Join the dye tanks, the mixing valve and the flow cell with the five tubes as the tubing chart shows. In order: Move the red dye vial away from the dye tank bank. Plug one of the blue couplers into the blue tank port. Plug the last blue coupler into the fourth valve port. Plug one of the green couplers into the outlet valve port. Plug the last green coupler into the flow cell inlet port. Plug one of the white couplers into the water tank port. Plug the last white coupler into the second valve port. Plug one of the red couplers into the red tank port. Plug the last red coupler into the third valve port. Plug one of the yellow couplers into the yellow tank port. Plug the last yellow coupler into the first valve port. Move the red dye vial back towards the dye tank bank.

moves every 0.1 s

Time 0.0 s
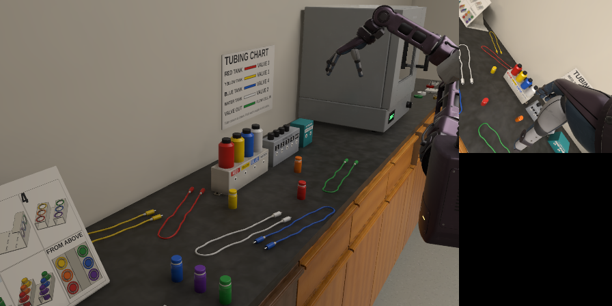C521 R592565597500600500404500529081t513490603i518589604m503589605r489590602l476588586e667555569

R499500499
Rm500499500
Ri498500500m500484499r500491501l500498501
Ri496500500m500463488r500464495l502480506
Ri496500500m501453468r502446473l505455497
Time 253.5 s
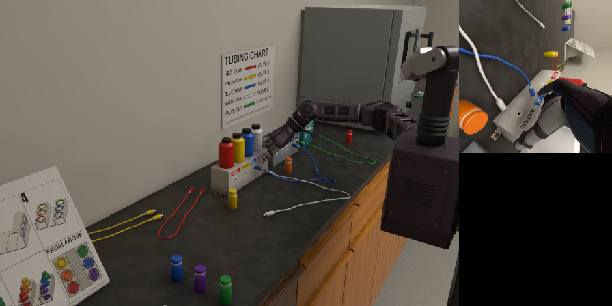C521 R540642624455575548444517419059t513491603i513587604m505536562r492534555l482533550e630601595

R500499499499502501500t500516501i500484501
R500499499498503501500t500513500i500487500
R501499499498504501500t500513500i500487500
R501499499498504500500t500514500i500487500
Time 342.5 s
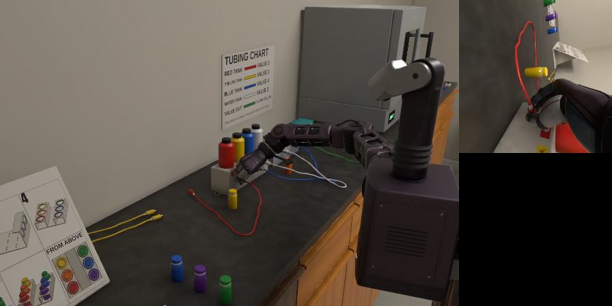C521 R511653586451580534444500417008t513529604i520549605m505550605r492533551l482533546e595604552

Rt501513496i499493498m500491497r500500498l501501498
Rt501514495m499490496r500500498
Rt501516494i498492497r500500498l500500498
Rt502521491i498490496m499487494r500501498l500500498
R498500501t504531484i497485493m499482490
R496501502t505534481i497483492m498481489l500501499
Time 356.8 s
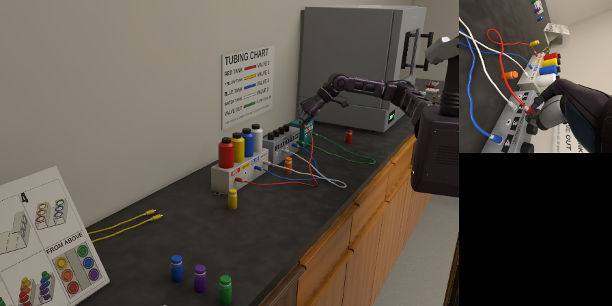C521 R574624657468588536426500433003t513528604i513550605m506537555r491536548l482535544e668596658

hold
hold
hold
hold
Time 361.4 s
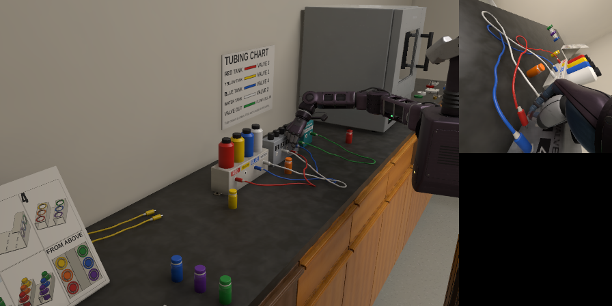C521 R567651664482598511450500413000t512536602i514543603m506538553r492536547l482536542e643602655

Rt503513495i503486493
hold
R496500501i503485493
R498500500
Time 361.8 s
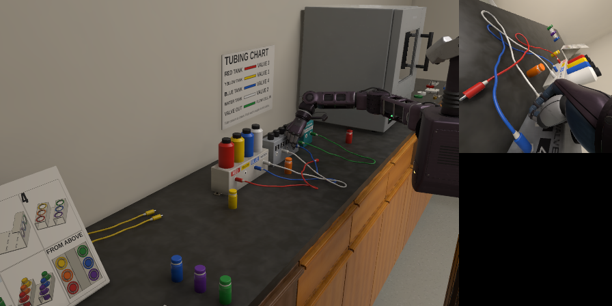C521 R567651664482598511450500413000t512536602i514542604m506538553r492536547l482536542e643602655

R501500498t503514494
R503500496i503485493
R504500496
Ri503484492
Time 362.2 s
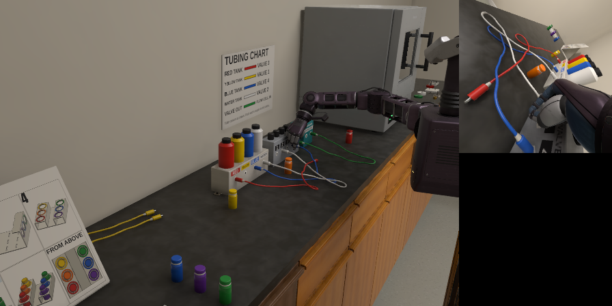C521 R567652664483598510449500414000t511536602i514542604m506538553r491536547l481536542e645602656

Rt503515494
hold
Rt501500502i499500501m500499510r500497509l501497508
R501498498t502496502i499503502m500499507r500498506l501498506
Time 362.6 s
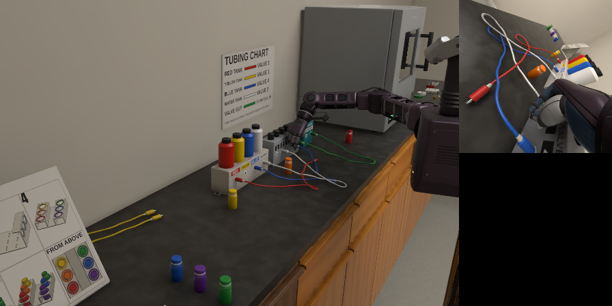C521 R568652664483598510449500414000t511536603i515542604m506538553r491536547l481535542e645602656

R504493496500502500500t502489502i498512501
R509485493500504500500t501490500m499500503r500500502l500500501
R513478490500508500500l500500501
R514475489500511500500
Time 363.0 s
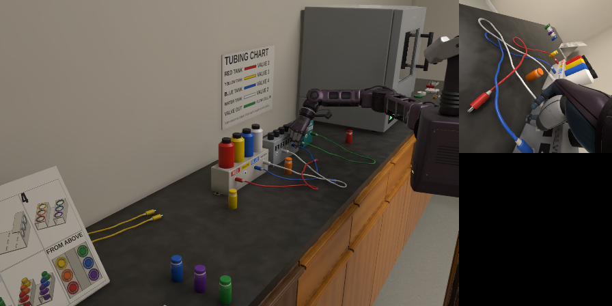C521 R570647662484598511445500417007t512525605i513553605m505537562r492534554l482533549e650600657

R512478491500511500500m500500501r500500501l500500501
R508484493500509500500r500500501
R504491496
R502496498499502500500
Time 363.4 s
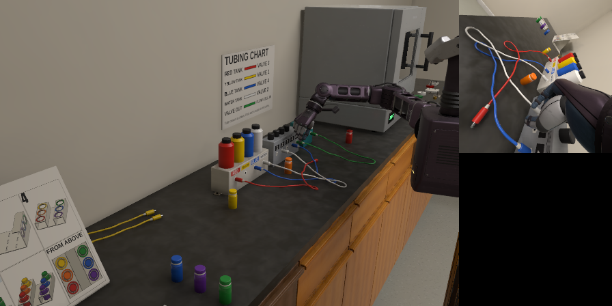C521 R574641659485598513435501424009t512524604i513554606m505537563r492534555l482533549e657598658

hold
hold
hold
R500500498 B500502497
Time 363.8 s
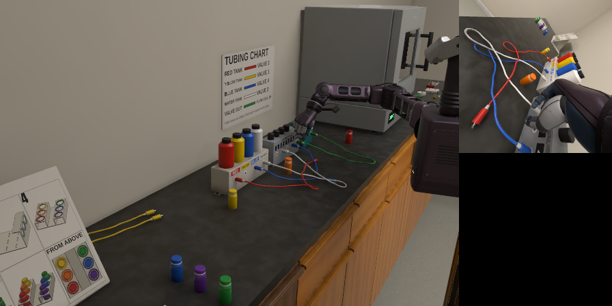C521 R574640659485598512435500424009t512524604i513554606m505537563r492534555l482533550e658598658

B500508487
B501518472
B502529455
B503538442
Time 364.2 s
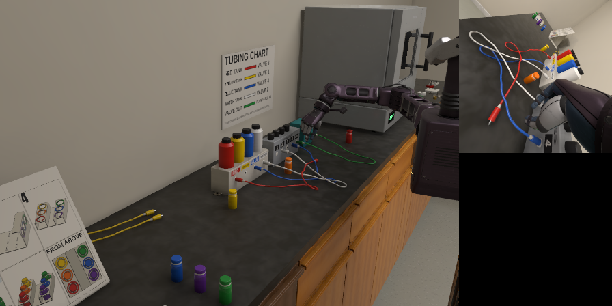C521 R583641660487598513428500431009t512524604i513554606m505537563r492534555l482533550e664598652

B504543434
B505545430
B505544430
B504539438
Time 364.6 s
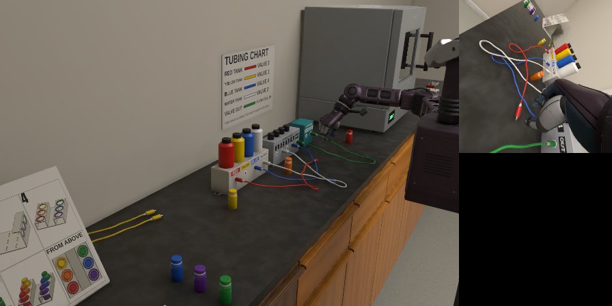C521 R600640657490598516415500447009t512524604i513554606m505537563r492534555l482533550e678598634

B503533448
B501524464
B500513480
hold
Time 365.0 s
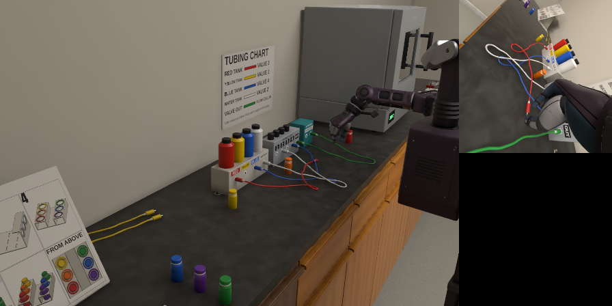C521 R608640654491598517411500455009t512524604i513554606m505537563r492534555l482533550e685598622

hold
hold
hold
hold
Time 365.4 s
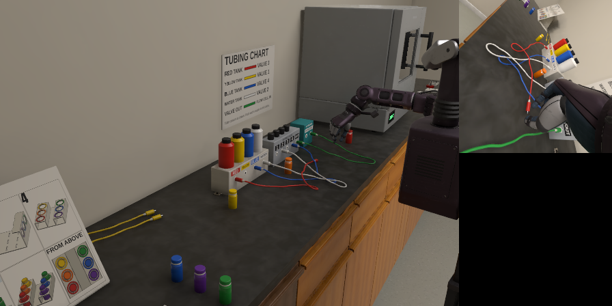C521 R608641655491598517411500455009t512524604i513554606m505537563r492534555l482533550e685598622

hold
hold
R499500499500501500500
R493500495500504500500
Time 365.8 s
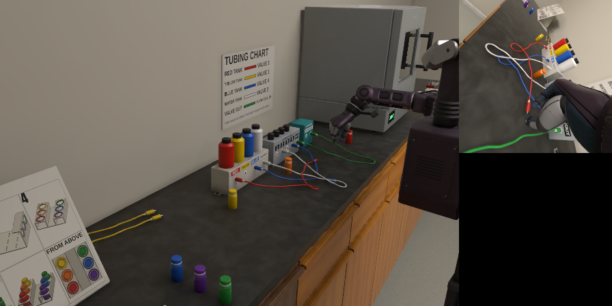C521 R608641655491598517410500455009t512524604i513554606m505537563r492534555l482533550e685598622

R485499491500508500500
R477499487500513500500
R472499485500517500500
R469500484500519500500
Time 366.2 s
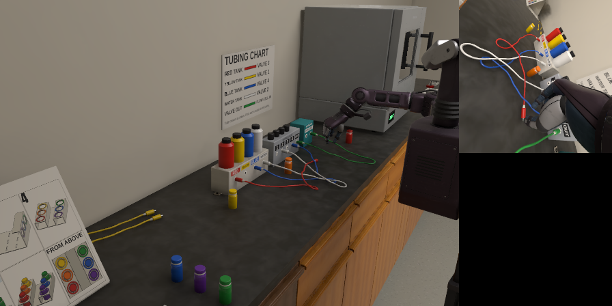C521 R600640651494598518405500469009t512524604i513554606m505537563r492534555l482533550e683598622

R467500482500519500500
R467500483499520500500
R467500483499520500500
R470503484499520500500e477490503
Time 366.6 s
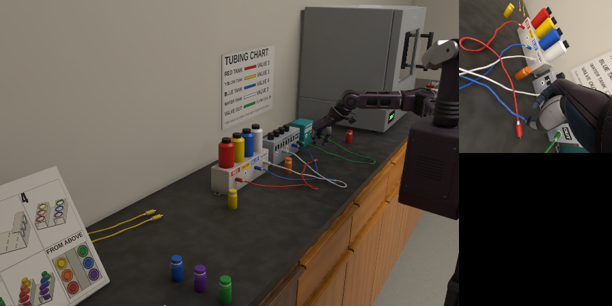C521 R588641645500598518400500495009t512524604i513554606m505537563r492534555l482533550e675596624

R473506485500519500500e476493503
R479509488500518501500e480496502
R484513491500517501500
R491516495500514501500
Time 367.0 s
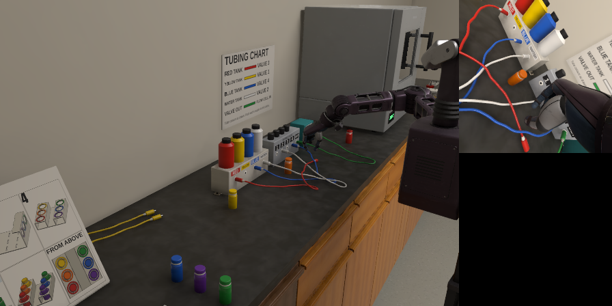C521 R579645641504598517402500522009t512524604i513554606m505537563r492534555l482533550e667594625

R496514497500510500500
R499509498500506500500
hold
hold
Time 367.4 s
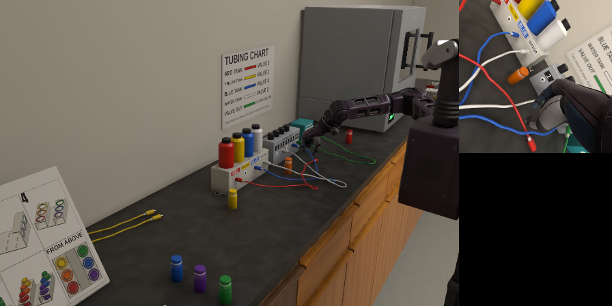C521 R578648641505598517404500529009t512524604i513554606m505537563r492534555l482533550e665595626

hold
R501506499499503500500
R502512500498506501500
R502517501498507501500
R501518501498507501500
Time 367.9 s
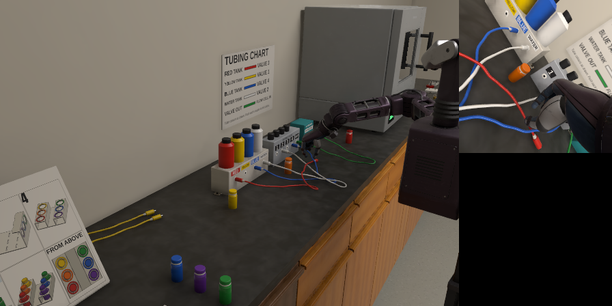C521 R579652641505599514406500535009t512524604i513554606m505537563r492534555l482533550e664597626

R501517500
R500514499
R500508498
R500503498
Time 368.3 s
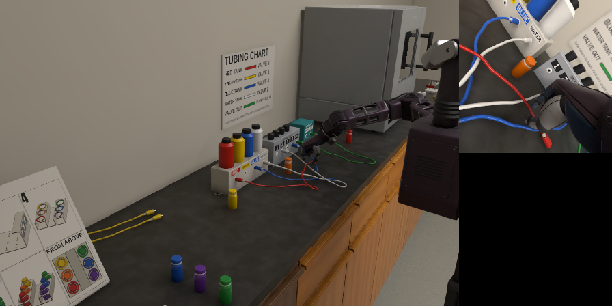C521 R579658641505599513408500538009t512524604i513554606m505537563r492534555l482533550e664600626

hold
hold
Rt500504500i501494500
hold
Rt500504500i501494500
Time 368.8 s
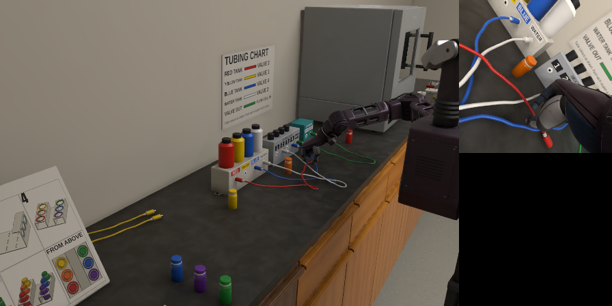C521 R579658641505599513408500538005t513527604i513550606m505537563r492534555l482533550e664600626

Rt500504500i500494500
Rt500504500i500494500
Rt500504500i501493499
Rt500504500i501493498
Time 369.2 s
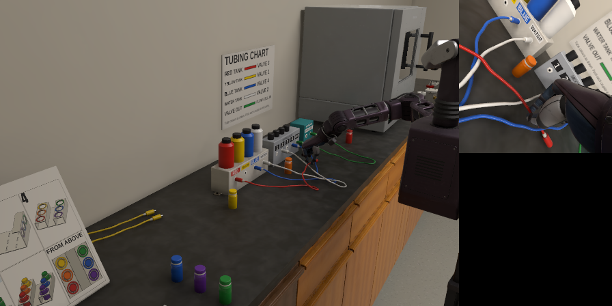C521 R579658641505599513408500538000t513530605i514545606m505537563r492534555l482533550e664600626

Rt500506500i501494498
Rt500506500
Rt500503499i501496499
Rt501507497i502490496m500500499r500500499
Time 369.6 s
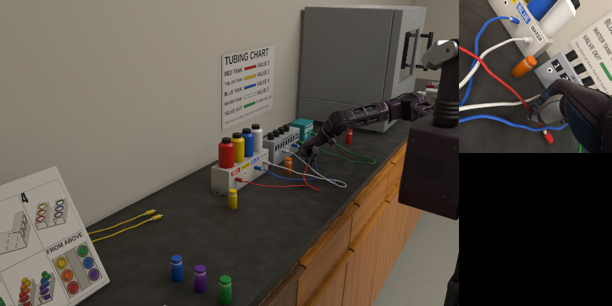C521 R579658641505599513408500538000t512532605i514546606m505537563r492534555l482533550e664600626

Rt501511495i503484494m500500497r500500497l501500498
R499499498t501514495i503483494
R497496494m500500497
R494493489m500500497r500500498l500500498
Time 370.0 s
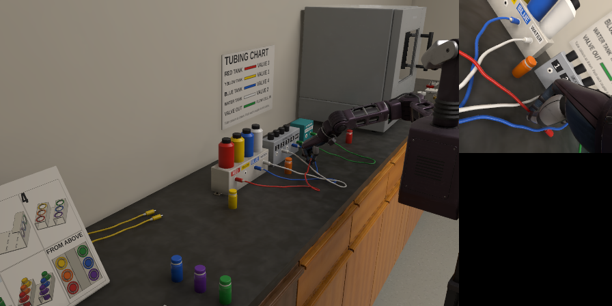C521 R578658641505599513408500538000t513531605i514543605m505537560r492534553l482533548e663600626

R492491485r500500498
R492490483m500500497r500500498l500500498
R492491482500499500500r500500498l501501498
R491492480500497500500m500500497r500500498e492494500
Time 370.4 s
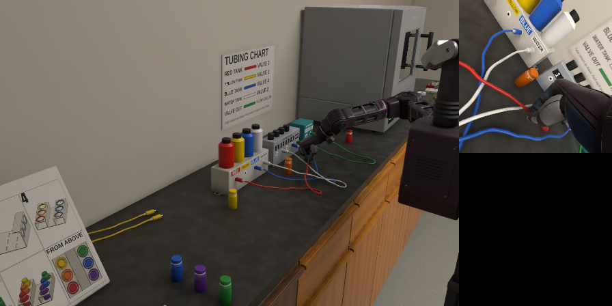C521 R575655635505599513408500538000t513531605i514543605m505537556r492534550l482533545e661598626

R490493480500497500500r500501498l500501498e490493499
R490492480500497500500m500500498r500501498
R491492479500497500500m500501498
R492488480500496500500r500501499l500501499
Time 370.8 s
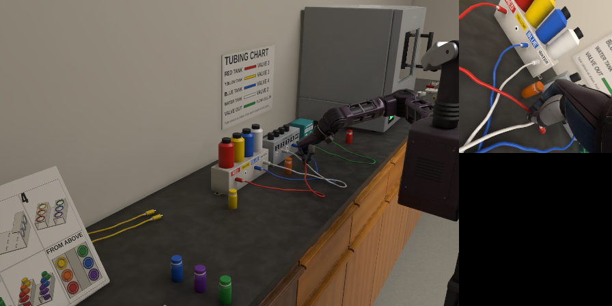C521 R571652628505599513406500534000t513531605i514543605m505537554r492535548l482534544e657596626

R496486483500496500500
R499482487500497500500
R502481489500498500500r500501499
R503482491500498500500
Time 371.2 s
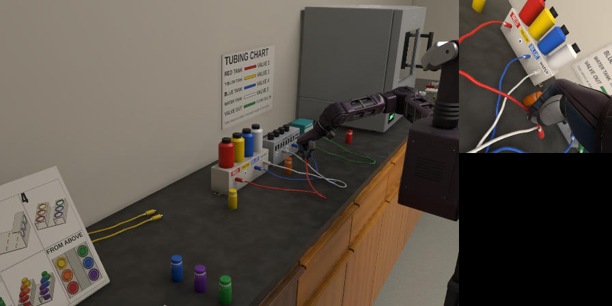C521 R570646622504599513405500530000t513531605i514543605m505538553r492535547l482535543e656593625

R502488494
hold
Rt501515495
hold
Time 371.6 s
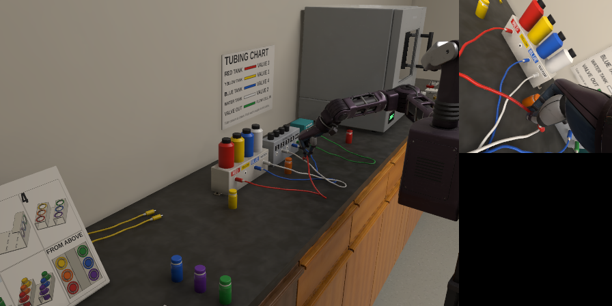C521 R571643621504599513404500529000t513531605i514543605m505538553r492536547l482535543e657592625

hold
R509497496501500499500
R518495494503501499500
R526495495504501499500
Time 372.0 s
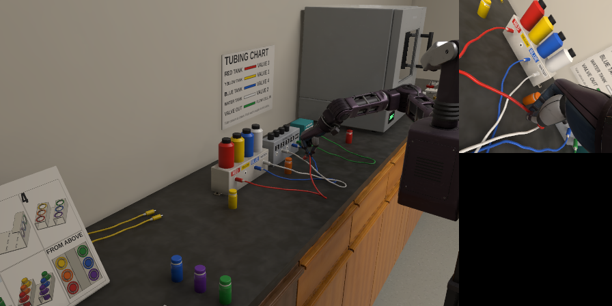C521 R574642620505599515404500529000t513531605i514543605m505538553r492536547l482535543e659592625

R528497498504501499500
R528500504504501498500
R526502511505501498500e524499498
R525505515505501498500e527502498
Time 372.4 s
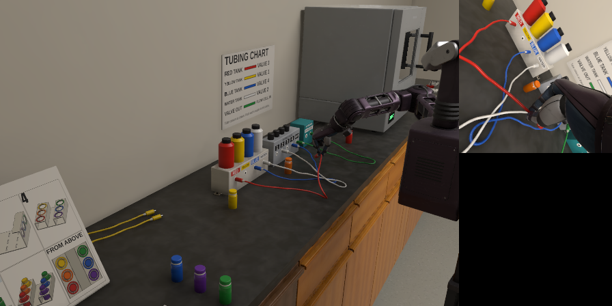C521 R585642622506598520405500531000t513531605i514543605m505538553r492536547l482535543e669592625

R524507517504501498500e525504497
R522512514504501498500
R517515512504501499500
R511519507504501499500
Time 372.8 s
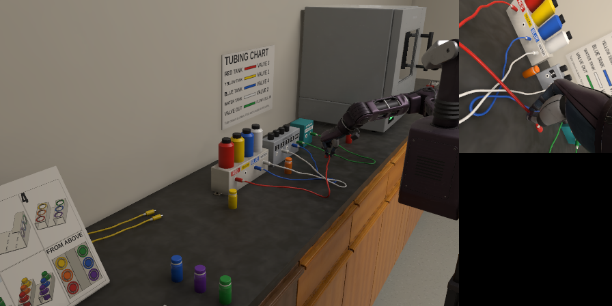C521 R594646628509596526405500532000t513531605i514543605m505538553r492536547l482535543e677595624

R506521503504500499500
R502523501504500498500
R501523500503500499500
R501522500503500499500
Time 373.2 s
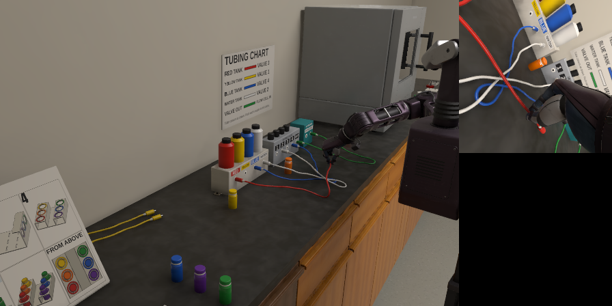C521 R595654630510595530405500532000t513531605i514543605m505538553r492536547l482535543e677598624

R501519500
R500512499
R500505499501500500500
hold
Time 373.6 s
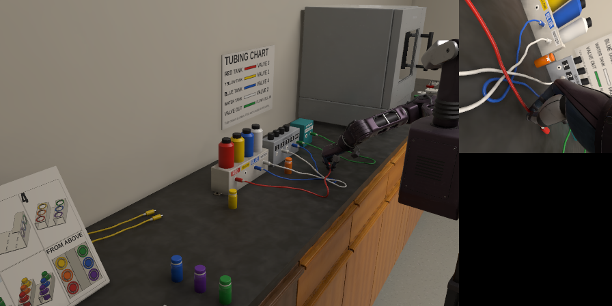C521 R596660630511594532405500532000t513531605i514543605m505538553r492536547l482535543e677601624

hold
hold
Rt501513495i502488495m500500501r499500501
Rt500504498i500498499m500499504r500498502l500500502
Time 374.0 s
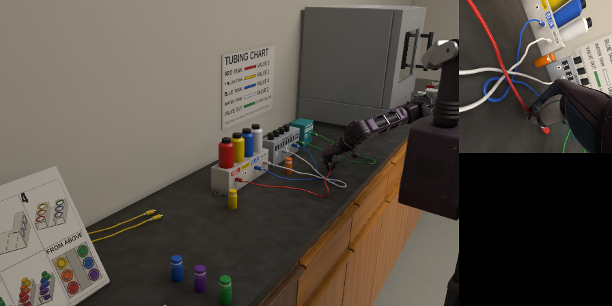C521 R596660630511594532405500532000t513531605i514543605m505538553r492536547l482535543e677601624

Rt499494499i498511500m500498507r500498504l501497504
Rt498491500i494517501m500500505r500498507l501498506
Rt500489500i496516499m500500505
Rt500494500i497508499m500500504l500500503
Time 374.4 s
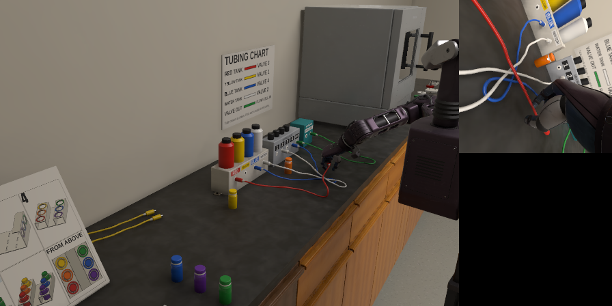C521 R596660630511594532405500532011t513523605i514556606m505537559r492533554l482533548e677601624

hold
Rr500500501
Ri500499500l500500501
hold
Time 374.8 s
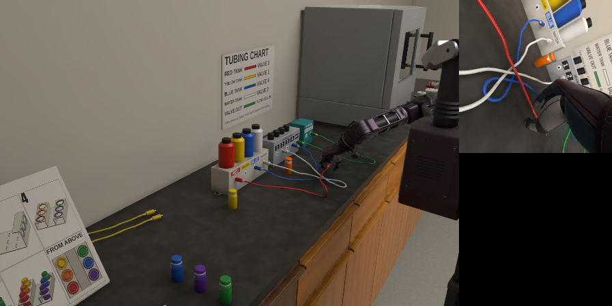C521 R596660630511594532405500532014t513521604i512558605m505536562r492533555l482533550e677601624

R500494499
R500483499
R500478503502499499500
R502481510506498498500
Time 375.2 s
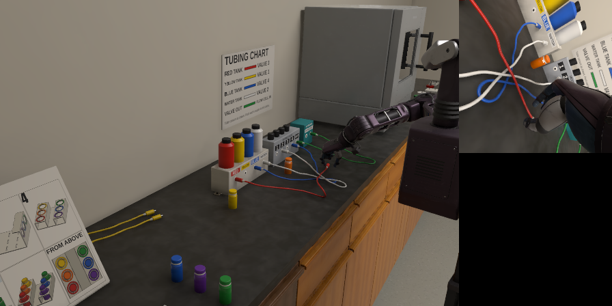C521 R596655630511594533405500531014t513521604i512558605m505536562r492533555l482533550e678599624

R503489517509496497500
R504495520511495497500
R504498521512495497500e505497499
R504499521512495497500
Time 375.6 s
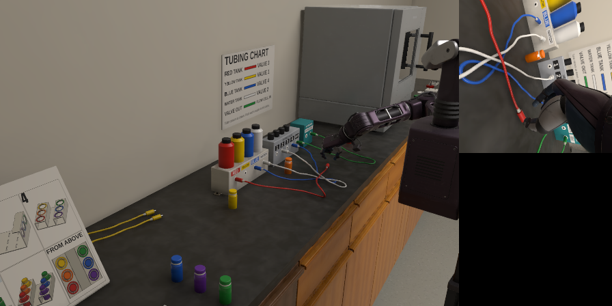C521 R598652638512588546403500526014t513521604i512558605m505536562r492533555l482533550e679598623

R503499519511495497500
R503501517510496498500
R503500512508497499500
hold
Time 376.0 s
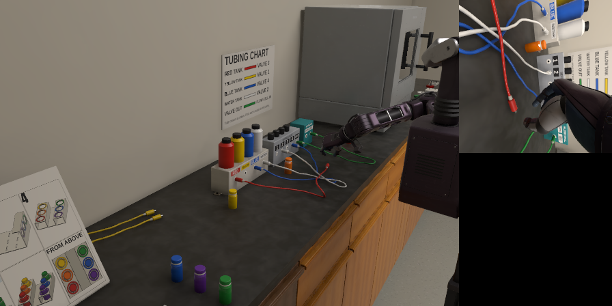C521 R599652646512581558402500520014t513521604i512558605m505536562r492533555l482533550e681598623

hold
R499499499
hold
R499500499
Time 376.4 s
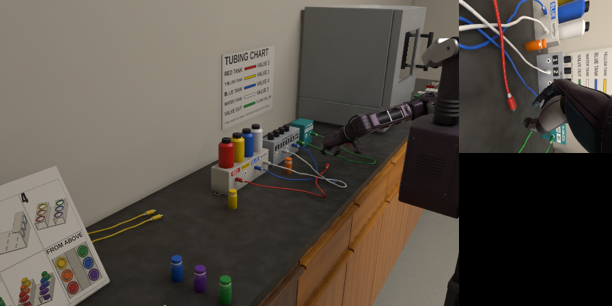C521 R599652646512580559402500520014t513521604i512558605m505536562r492533555l482533550e681598623

R498504496500503500500
R495508493500507500500
R492512490500510500500
R491515490500511500500
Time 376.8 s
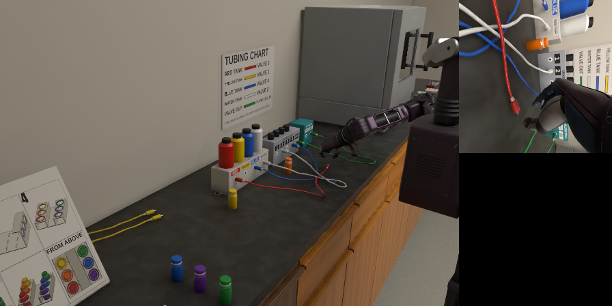C521 R598655644516580558404500527014t513521604i512558605m505536562r492533555l482533550e677599624

R494517492501509500500
R497518495
R499517497500502499500
R499514498
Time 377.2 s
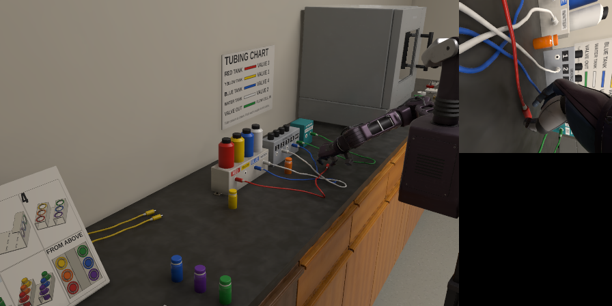C521 R596662643521580556406500535014t513521604i512558605m505536562r492533555l482533550e671603625

R500508498
hold
Rt501501500
R500501499t501507499i501494499m500500499r500500499l500500499
